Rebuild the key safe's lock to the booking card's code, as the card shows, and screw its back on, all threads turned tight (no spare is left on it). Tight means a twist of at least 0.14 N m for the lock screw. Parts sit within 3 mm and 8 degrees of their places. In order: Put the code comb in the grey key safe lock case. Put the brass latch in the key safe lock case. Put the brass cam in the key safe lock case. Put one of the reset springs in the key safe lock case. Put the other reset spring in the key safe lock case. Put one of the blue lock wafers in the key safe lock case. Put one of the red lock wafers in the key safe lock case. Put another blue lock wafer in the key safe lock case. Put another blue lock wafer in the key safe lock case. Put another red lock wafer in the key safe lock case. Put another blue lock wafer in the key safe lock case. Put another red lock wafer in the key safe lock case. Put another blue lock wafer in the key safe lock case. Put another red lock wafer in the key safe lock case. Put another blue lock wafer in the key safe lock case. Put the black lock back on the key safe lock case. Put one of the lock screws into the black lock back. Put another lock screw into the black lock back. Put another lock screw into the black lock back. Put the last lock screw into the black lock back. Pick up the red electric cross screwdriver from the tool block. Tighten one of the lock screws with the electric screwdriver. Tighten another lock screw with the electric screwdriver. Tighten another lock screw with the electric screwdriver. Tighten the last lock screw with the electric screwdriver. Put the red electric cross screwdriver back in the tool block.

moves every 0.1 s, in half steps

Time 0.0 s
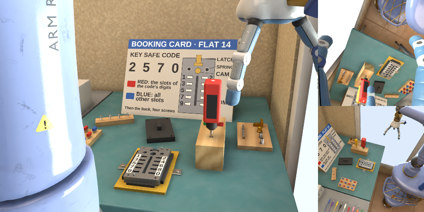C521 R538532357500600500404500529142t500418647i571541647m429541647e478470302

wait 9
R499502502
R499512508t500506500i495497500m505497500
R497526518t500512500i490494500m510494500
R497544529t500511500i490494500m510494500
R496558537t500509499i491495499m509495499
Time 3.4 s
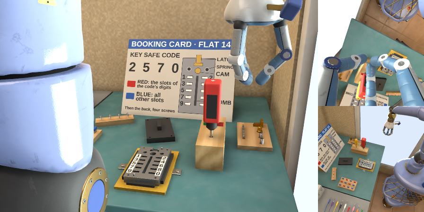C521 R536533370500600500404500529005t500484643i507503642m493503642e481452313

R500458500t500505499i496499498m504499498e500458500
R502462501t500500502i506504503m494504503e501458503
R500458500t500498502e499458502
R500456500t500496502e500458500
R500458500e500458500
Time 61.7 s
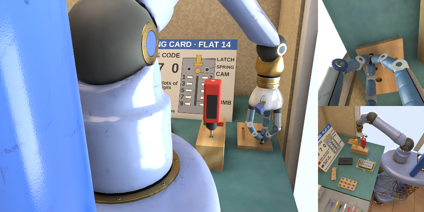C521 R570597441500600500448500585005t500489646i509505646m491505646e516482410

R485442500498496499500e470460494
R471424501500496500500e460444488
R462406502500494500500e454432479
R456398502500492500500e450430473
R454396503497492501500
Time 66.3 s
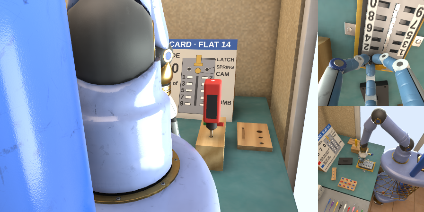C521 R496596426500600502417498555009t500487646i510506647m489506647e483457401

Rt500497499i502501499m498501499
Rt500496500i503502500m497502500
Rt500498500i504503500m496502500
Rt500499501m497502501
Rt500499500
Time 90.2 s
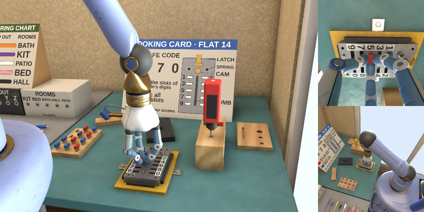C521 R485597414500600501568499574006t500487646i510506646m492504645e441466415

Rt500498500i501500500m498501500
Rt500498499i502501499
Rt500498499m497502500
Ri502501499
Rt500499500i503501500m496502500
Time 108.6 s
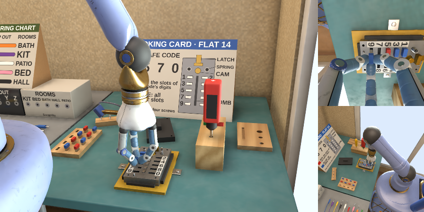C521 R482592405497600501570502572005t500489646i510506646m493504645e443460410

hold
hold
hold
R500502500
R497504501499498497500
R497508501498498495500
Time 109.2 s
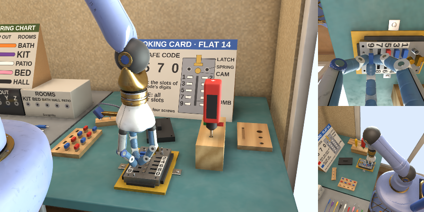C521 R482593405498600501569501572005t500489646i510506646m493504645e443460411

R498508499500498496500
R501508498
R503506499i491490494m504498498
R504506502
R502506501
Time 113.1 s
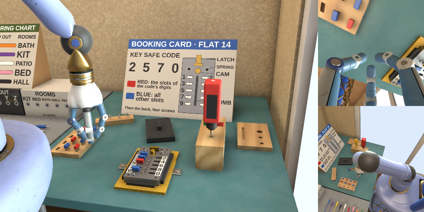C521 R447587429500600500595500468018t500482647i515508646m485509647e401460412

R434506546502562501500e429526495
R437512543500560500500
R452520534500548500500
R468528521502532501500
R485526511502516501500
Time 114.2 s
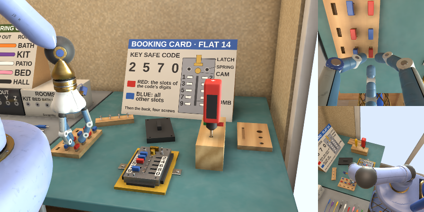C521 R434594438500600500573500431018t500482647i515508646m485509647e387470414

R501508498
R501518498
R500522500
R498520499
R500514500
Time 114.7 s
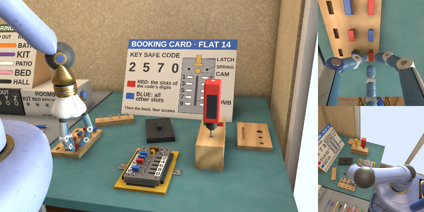C521 R434598438500600500573500431018t500482647i515508646m485509647e388472416

R500508500
R500504500
hold
hold
Rt500503500i498499500m503499500
Rt500505500i496498500m504497500
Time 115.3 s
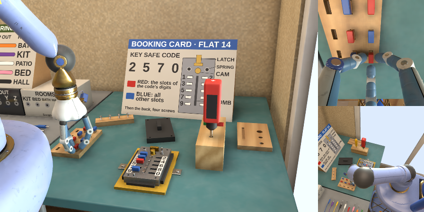C521 R434600438500600500573500431018t500483647i515508646m485508647e389473416

Rt500505500m505497500
Rt500505500i496498500m505497500
Rt500502499i497499499m503498499
Rt500506497i491495495m508496495
Rt500510494i486491491m513493491
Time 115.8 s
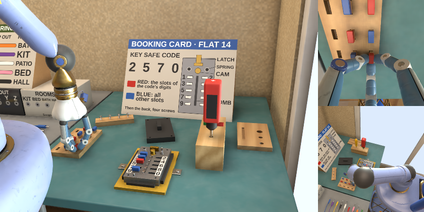C521 R434600438500600500573500431007t500488646i510507646m492505646e388473416

Rt500512494i485490490m513493491
Rt500507496i491493494m506496496
hold
hold
R500484500m506497496
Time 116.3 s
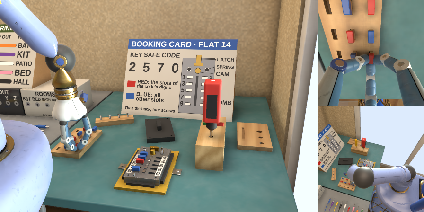C521 R434600438500600500573500431004t500488646i509506645m493503644e389473416

R503470499
R512464492500490500500i492492495m506498497
R526466485500480500500e513474488
R544470472500466500500e528472494
R556474464500454500500t500509496i490491493m507496496e546472499
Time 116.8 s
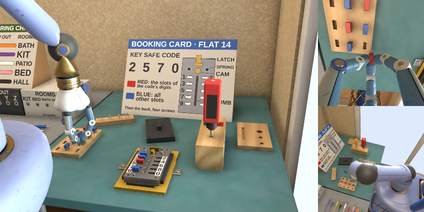C521 R439592435500600500582500442005t500488646i510506646m493504644e392466413

R564480459500448500500t500510495i489490492m509495495e559472503
R569484457500446500500t500511494i487489491m510495494e566476503
R569488457500444500500e568480502
R569490457500444500500e569482500
R569490457500444500500e570486498
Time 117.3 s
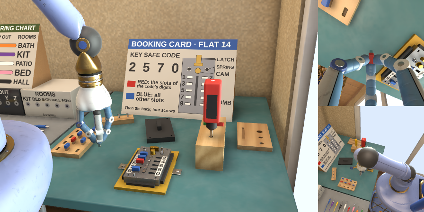C521 R457588424500600501599501488004t500489646i510506645m494504644e409460414

R569492457500444500500e572488497
R569496457500444500500e572492497
R570498455500442500500e573496495
R569500457500442500500t500511494i488488491e572500493
R569502459500444500500e573502491
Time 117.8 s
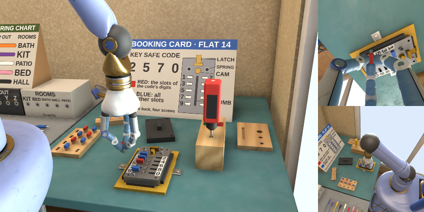C521 R475587412499600502592501539004t500489646i510506645m494504644e429458412

R566506460500448500500e570506492
R561510462500452500500e566510492
R549518470500462500500e556516495
R532526480500474500500i487488490m508496495e546520499
R515524491500486500500e529518503
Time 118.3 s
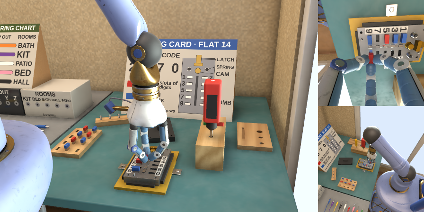C521 R489591404497600501571501571004t500489646i510506645m494504644e445461411

R504520495t500509495i490489492m506497497e516512504
Rt500508496i492490494m503499499
hold
R499500502
Rm504498498
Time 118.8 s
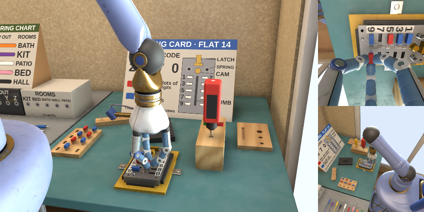C521 R490593403497600501569501572005t500488646i510506646m493504645e447463411

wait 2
R503500499
R507500499
R510502497
R509504499498500499500
R506506500
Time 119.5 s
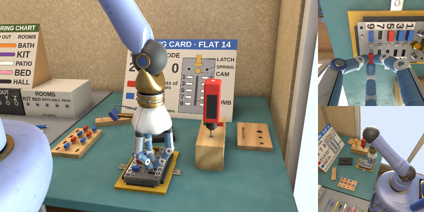C521 R492594403498600501569501572005t500488646i510506646m493504645e448464411

R504506500
R503504497
R503504499
R500506500
R500508500
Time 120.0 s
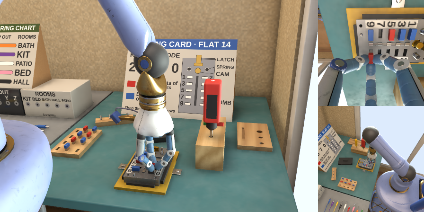C521 R492595403498600501569501572005t500488646i510506646m493504645e449465412

R500508500i492490493m503498498
R500510500
R500510500
R500506500
R500502500
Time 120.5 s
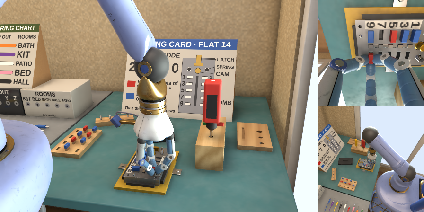C521 R492598403498600501569501572005t500488646i510505645m493504645e451467412

hold
hold
Ri491492494m502499499
Rt500504498i496495497m501499499
Rt500499500i501500500m500500499
Ri501500500m499500500
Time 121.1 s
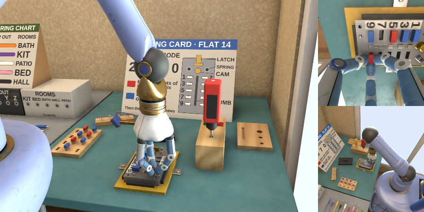C521 R492598403498600501569501572006t500488646i511506645m493504645e451467412

Rt500498500i501500500m498501500
Rt500498500i502501500
Rt500497500i503501500m497502501
hold
Rm496503501
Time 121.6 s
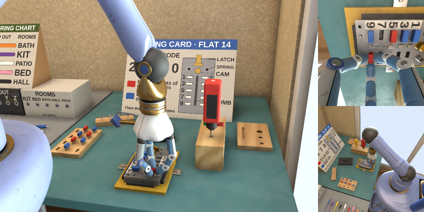C521 R492598403498600501569501572013t500484646i514507646m490505645e451467412

Rt500499500i501501500m496503501
Ri501501501m496503501
hold
Rt500499501
hold
Rt500499500m499500500
Rt500501500m500500501
R500492500
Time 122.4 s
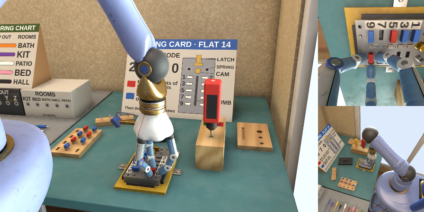C521 R492598403498600501569501572019t500482647i515509647m485509647e451467412

R498482499m501500500
R491472505500504500500
R481468514500512500500
R467468528500526500500
R452474539500540500500
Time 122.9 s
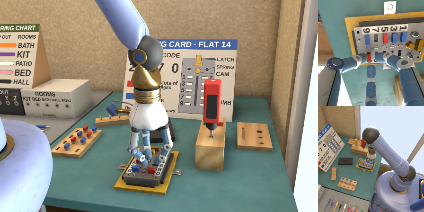C521 R488591406498600501576501565018t500483647i515509647m486509647e443462412

R439480549501550498500e418490516
R431486554498554499500e411496518
R429488558498556499500e413500512
R430490556500556500500e417502507
R431492554500556500500e418506506
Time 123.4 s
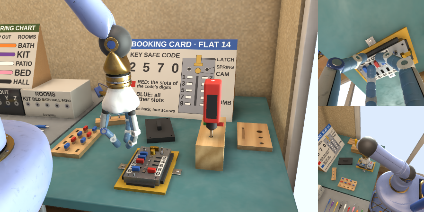C521 R471587420500600501597500522018t500483647i515509647m486509647e421460415

R430496556500558500500e419510504
R432498556500558500500e422514501
R429500558500556500500e423518499
R429502558500556500500e425520498
R430504556500558500500e430524497
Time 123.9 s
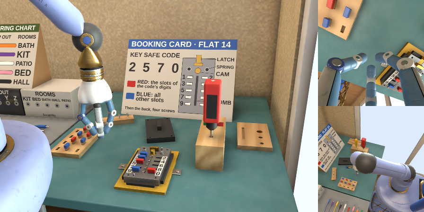C521 R454587433500600500597500476018t500483647i515509647m486509647e400465415

R433508553502556501500e437528496
R435512554502552501500
R445518545500544500500
R462526530500532500500
R478528517502518501500
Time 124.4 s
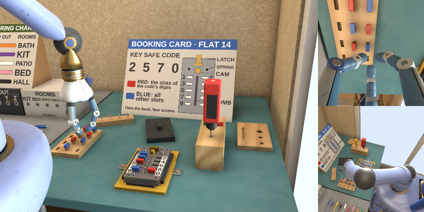C521 R438590446501600499577499436018t500483647i515509647m486509647e386473415

R493524508502508501500
R500514500
hold
R500500500
hold
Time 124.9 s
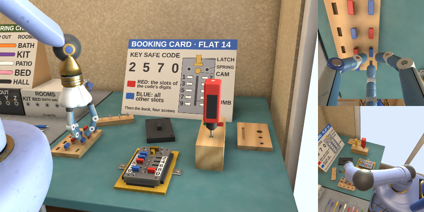C521 R436594448500600500573500431018t500483647i515509647m486509647e386475417

hold
R500506500
R500514500
R501520498
R501522498
R500518500
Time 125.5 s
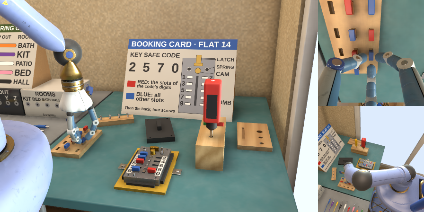C521 R436597448500600500573500432018t500483647i515509647m486509647e387478418

R500512500
hold
hold
R500500500t500501500i499500500m500499500
Rt500505500i495498500m504497500
Rt500505500
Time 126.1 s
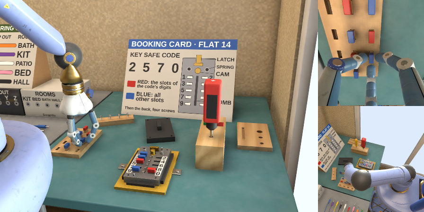C521 R436600448500600500573500432016t500485647i514508647m486508647e387479419

Rt500505500i495497500m504497500
Rt500502499i498498499m502499499
Rt500506497i492495496m507496496
Rt500511494i487492491m512493492
Rt500512493i485490489m514492491
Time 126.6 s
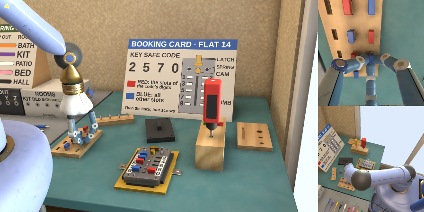C521 R436600448500600500573500432006t500489646i510507647m492504645e387479419

Rt500510495i488491492m509495494
Rt500507496i492493494m506497496
Rm506497497
Ri492492495
hold
hold
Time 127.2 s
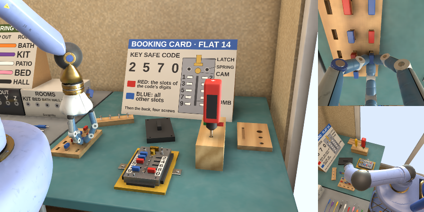C521 R436600448500600500573500432005t500489646i510507646m493504644e387479419

R500490500
R500476500
R509466495500494500500
R520464489500484500500e504478491
R537468478500472500500e519474495
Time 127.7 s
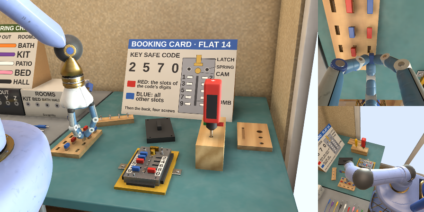C521 R438594447500600501576500435005t500489646i510507646m493504644e388474417

R550474466500460500500
R564478459500450500500t500509496i490491494m507497496
R567482456500446500500t500510495i489490492m508496495
R568486454500444500500t500511494i487489491m510495494
R567488456500444500500m510494494
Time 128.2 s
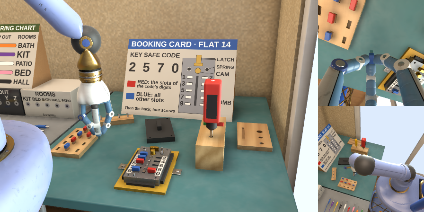C521 R452589438500600502595501469004t500489646i510506646m493504644e402466417

R569490457500444500500t500512494e562486501
R570492455500444500500
R570494455500444500500
R570496455500444500500
R570500455500444500500
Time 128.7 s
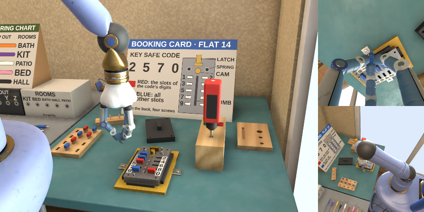C521 R471586426499600502598501520004t500489646i510506646m494504644e421462416

R569502457500444500500i487488491
R567504458500444500500
R564508459500448500500e565508494
R553516465500458500500
R538524475500470500500
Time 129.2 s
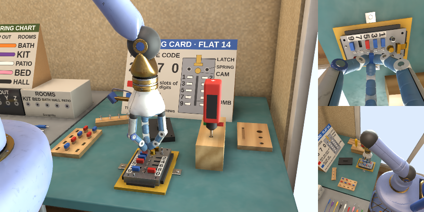C521 R488588415497600502577501564004t500489646i510506646m494503644e440463414

R521524485500482500500
R509520495498492499500t501510495i490489492m507496496
R502514501t500508496i492490494m504498498
hold
hold
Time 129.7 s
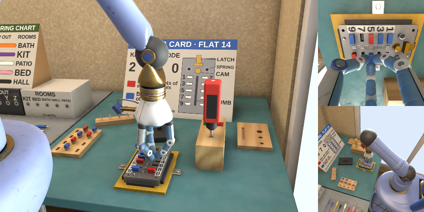C521 R492593412497600501569501572004t500489646i510506646m493504644e444466415

Ri491491494
hold
R503500499
R507502499501502503500
R510502497
R510504497499502502500
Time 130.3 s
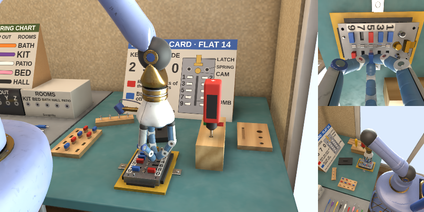C521 R493594412496600501570502572005t500489646i510506646m493504644e446467414

R507504499
R504506500
R503506499
R501506498
R500506500t501509495m503497498
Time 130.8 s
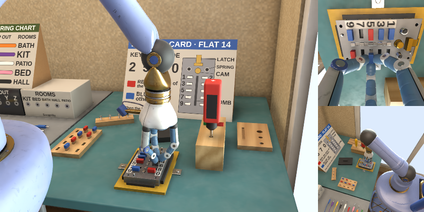C521 R494595412496600501570502571005t500489646i510506646m493504644e447468415

R500508500
R500508500
R500508500
R500508500
hold
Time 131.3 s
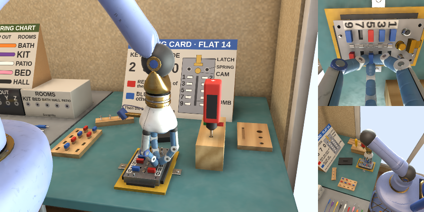C521 R494597412496600501570502571005t500489646i510506646m493504645e448470415

R500502500
hold
hold
Rt501508496i492492494m503498498
Rt500503498i497497498m501499499
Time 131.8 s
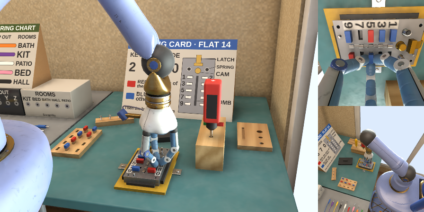C521 R494598412496600501570502571005t500489646i510506646m493504645e449470415

Rt500499500i501500500m499500500
Rt500499500i501500500m499501500
Rt500499500i501501500m498501500
Rt500498500i502501500m498501500
Rt500497499i503502499m497502500
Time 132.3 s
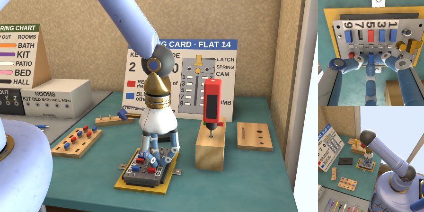C521 R494598412496600501570502571010t500486646i512507646m491505645e449470415

Rt500497500i503501500
Ri502501500m496503501
Rt500498501m496503502
hold
Rm497502501
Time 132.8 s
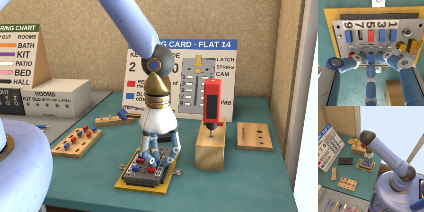C521 R494598412496600501570502571018t500483647i515509646m486508646e449470415

hold
Ri501500501
hold
Rt500501500i500500501m501500500
R500492500i499500500
R498484499
R491476505500506500500
R481470514500514500500
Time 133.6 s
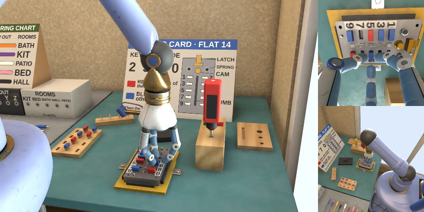C521 R494595412496600501571502570018t500483647i515509647m485509646e447468415

R465470529500528500500
R450474542501540498500e430488513
R438480551498550499500e418494516
R432484556498554499500e417496514
R431488558498556499500e418498510
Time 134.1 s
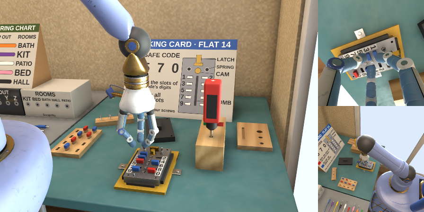C521 R482589422497600501590502544018t500483647i515509647m485509646e429464417

R429490558501556498500e417502507
R429492558501556498500e419508504
R429494558500556500500e421512503
R429498558500556500500
R431498558500556500500
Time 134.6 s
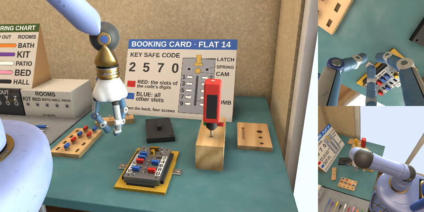C521 R462587439499600502599501489018t500483647i515509647m485509646e407467418

R429502558498558499500
R431504558498558499500
R432508556500554500500
R435512554500552500500e446536500
R449520542500542500500e458538502
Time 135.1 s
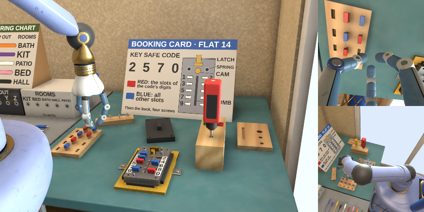C521 R444588454500600500582500443018t500483647i515509647m485509646e391475418

R464528531500530500500e474534507
R481526516502516501500e491524507
R494522504e500514506
R500512500
hold
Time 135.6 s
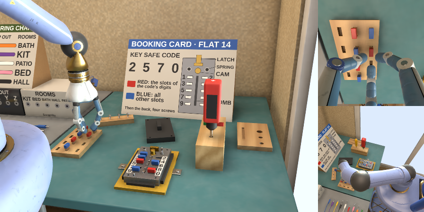C521 R439594458500600500573500432018t500483647i515509647m485509646e387481420

hold
R501510498
R501520498
R500524500
R500520500
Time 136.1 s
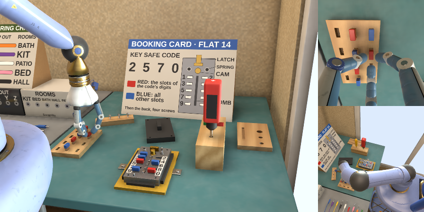C521 R439598458500600500573500432018t500483647i515509647m485509646e388483421

R502514501
R500508500
R500504500
hold
hold
